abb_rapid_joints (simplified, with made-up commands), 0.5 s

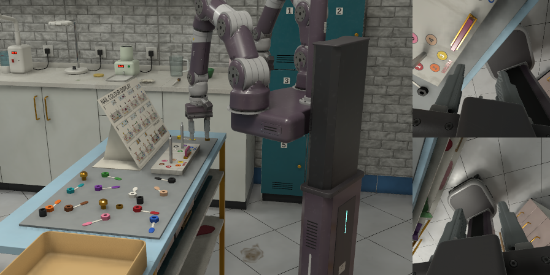R joints 20 6 28 113 0 32 0, 356 -296 246, 1 0 -100, -33 -94 0, 48. L joints -20 32 26 108 0 16 -14, 372 72 122, -3 1 -100, -57 -82 1, 47. Torso joints 827. Base. Camera -841 1406 698, 63 -71 -31, -75 -66 -1
T_ROB_R: MoveAbsJ [19.7,6.3,28.2,112.7,-0.2,32.2,0.0], v10, fine, tool0;
T_ROB_R: g_MoveTo 47.7;
T_ROB_L: MoveAbsJ [-20.5,32.0,25.8,107.8,-0.2,15.9,-14.1], v10, fine, tool0;
T_ROB_L: g_MoveTo 46.8;
Set_torso [826.6];
Set_base [0.0,0.0,0.0];

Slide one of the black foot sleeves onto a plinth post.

T_ROB_R: MoveAbsJ [19.7,6.3,28.2,112.8,-0.3,32.2,0.0], v10, fine, tool0;
T_ROB_L: MoveAbsJ [0.2,31.5,28.6,109.5,-19.3,15.8,-27.2], v300, fine, tool0;
Set_base [0.0,0.1,0.0];
